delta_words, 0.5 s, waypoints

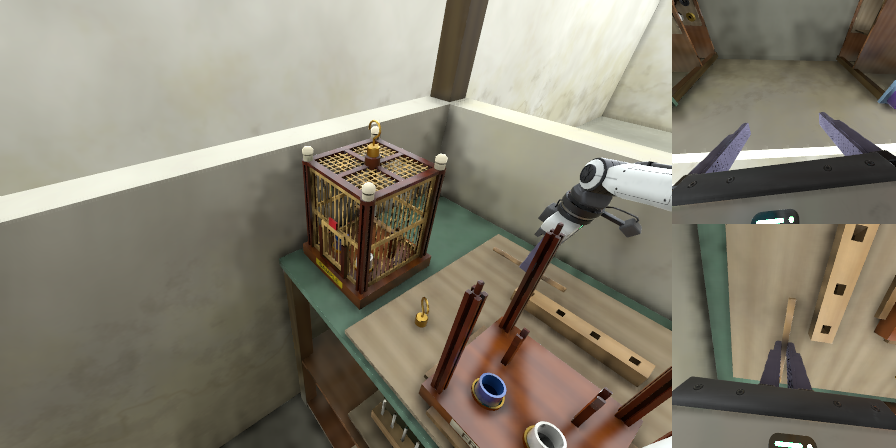R 461 529 540, -11 98 14, -81 0 -59, 11. L -461 158 -2, -36 87 35, -70 0 -71, 128. Base. Head -25 37. Camera 588, 0 60 80, 100 0 0

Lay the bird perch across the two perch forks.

R left 150 up 96 near 50 tipaway 1 ccw 19 tipright 1 close 11 L right 0 B500500500
